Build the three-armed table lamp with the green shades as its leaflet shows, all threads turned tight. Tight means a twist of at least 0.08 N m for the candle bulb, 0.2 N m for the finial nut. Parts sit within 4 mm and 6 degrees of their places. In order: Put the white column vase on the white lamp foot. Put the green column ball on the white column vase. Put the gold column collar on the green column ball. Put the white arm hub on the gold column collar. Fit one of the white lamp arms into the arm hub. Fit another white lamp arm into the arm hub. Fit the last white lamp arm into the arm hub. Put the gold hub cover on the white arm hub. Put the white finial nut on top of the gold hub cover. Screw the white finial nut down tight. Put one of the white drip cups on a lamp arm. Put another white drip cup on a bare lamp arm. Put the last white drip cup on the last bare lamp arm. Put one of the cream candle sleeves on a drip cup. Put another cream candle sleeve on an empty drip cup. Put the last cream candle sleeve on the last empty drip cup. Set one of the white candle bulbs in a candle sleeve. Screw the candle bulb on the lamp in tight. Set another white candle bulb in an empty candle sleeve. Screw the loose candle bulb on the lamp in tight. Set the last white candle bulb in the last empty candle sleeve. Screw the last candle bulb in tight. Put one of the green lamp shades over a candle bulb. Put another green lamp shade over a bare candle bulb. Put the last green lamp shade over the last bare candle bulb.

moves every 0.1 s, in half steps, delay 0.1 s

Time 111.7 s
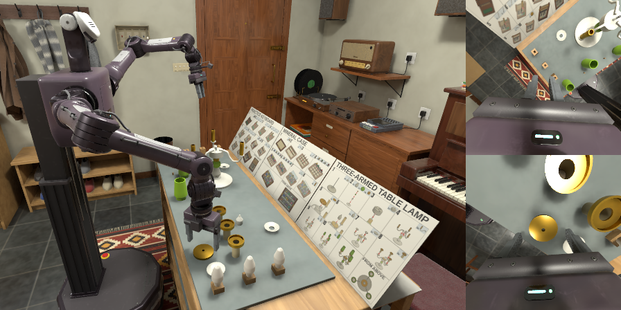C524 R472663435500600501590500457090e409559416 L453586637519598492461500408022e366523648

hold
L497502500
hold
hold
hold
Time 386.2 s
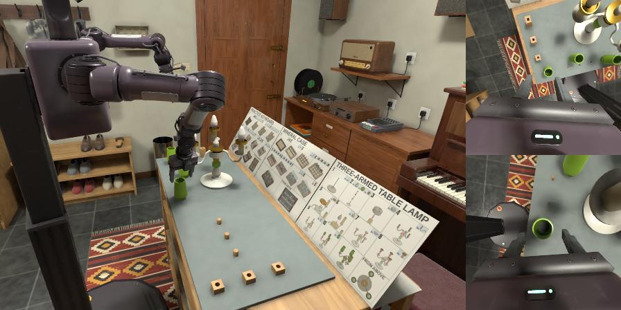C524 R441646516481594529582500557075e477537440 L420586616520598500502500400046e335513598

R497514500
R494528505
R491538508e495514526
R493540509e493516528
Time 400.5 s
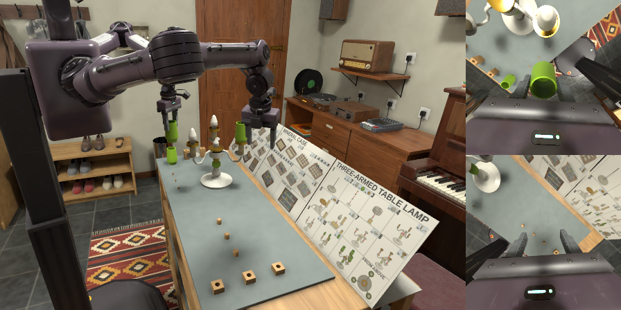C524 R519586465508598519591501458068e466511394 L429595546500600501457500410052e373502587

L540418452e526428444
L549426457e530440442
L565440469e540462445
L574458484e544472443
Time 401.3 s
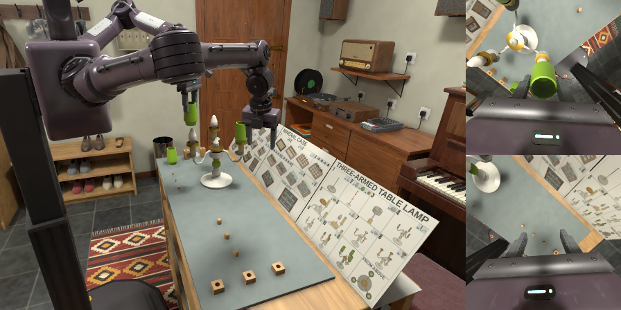C524 R519586465508598519591501458068e466511394 L453577537499600500457500410052e386487568

R494500501 L495516504
L494506501
hold
hold
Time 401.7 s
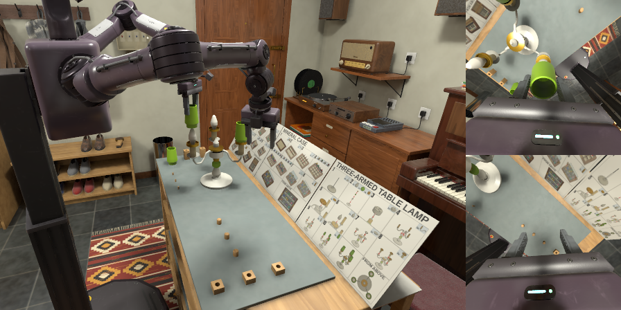C524 R519586465508598519591501458068e466511394 L453579537499600500457500410052e387488568

L497510500
L496522502
L496536502
L496546502500500497500
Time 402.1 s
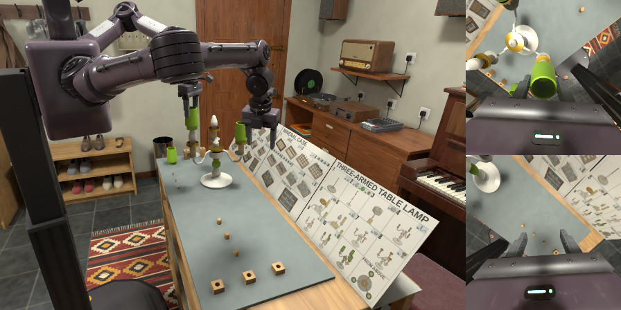C524 R519586465508598519591501458068e466511394 L453584537499600500457500410052e388490569

L496554502
L496554502
L497546500
L497534500e513512493
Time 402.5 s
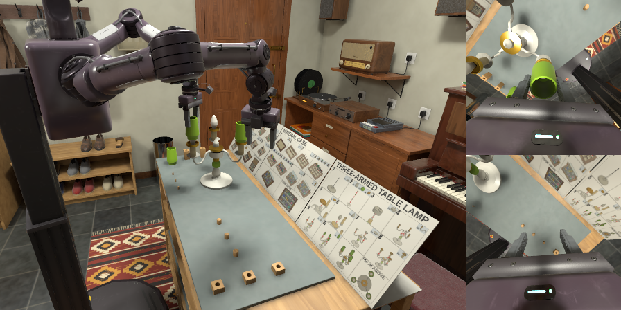C524 R519586465508598519591501458068e466511394 L453595538500600500457500410052e391496571

L496518499
hold
L496500502500500500500
hold
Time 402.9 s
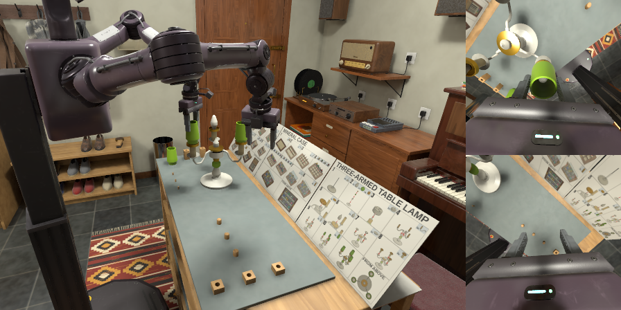C524 R519586465508598519591501458068e466511394 L453597538500600500456500410052e392497570

L497502500
L497506500
L497508500
L497508500
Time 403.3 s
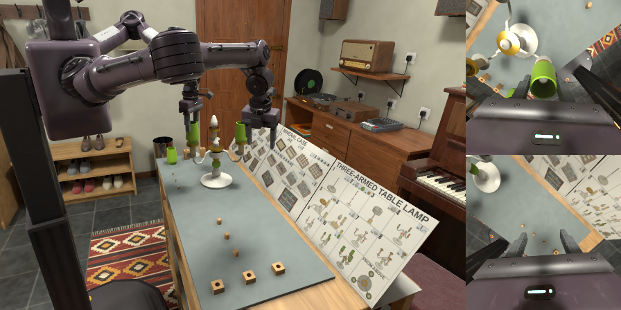C524 R519586465508598519591501458068e466511394 L453598538500600500457500410052e392497570

L496508502
L496510502
L496510499500500500516
L496506499
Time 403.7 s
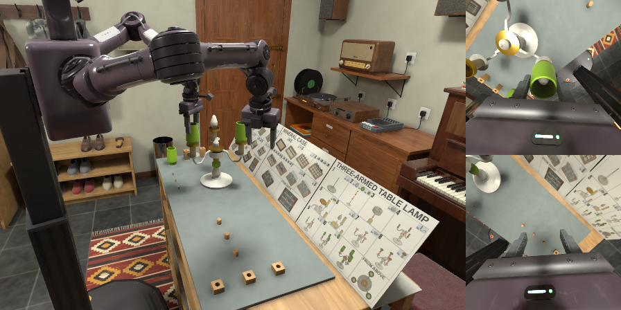C524 R519586465508598519591501458068e466511394 L453600538500600500457500410052e393498570

hold
hold
L497502500
hold
hold
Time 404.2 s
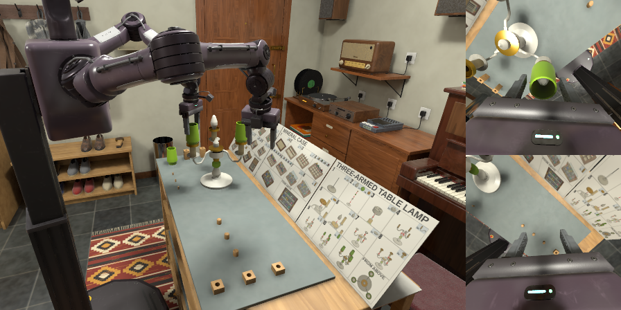C524 R519586465508598519591501458068e466511394 L453600538500600500457500410068e393498570

hold
L497480500
L496458502500500500508
L495442504
L491440508
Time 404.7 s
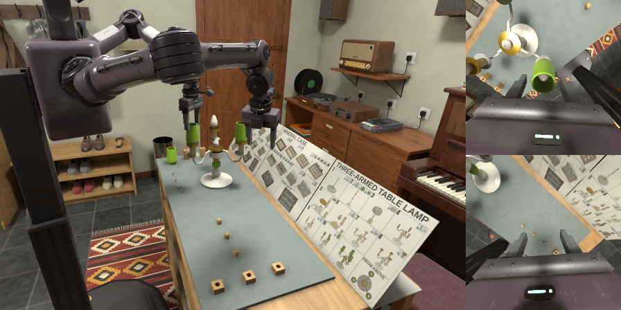C524 R519586465508598519591501458068e466511394 L453592538500600500457500410068e390495570

L476460537e466474514
L458494566e454486533
L452522582e451502543
L450540583e457516542
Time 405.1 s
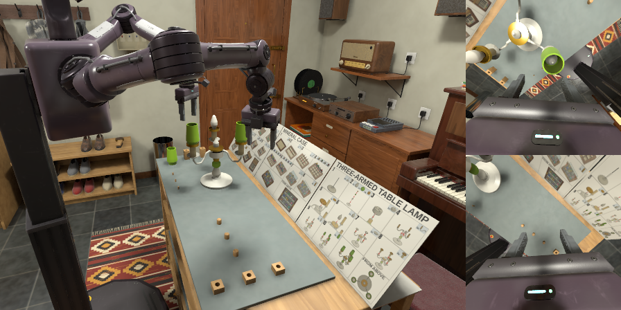C524 R519586465508598519591501458068e466511394 L446589550500600500457500410076e380492577

L451550579
L454554576e462542549
L455556574e459554552
L455558574e461552543
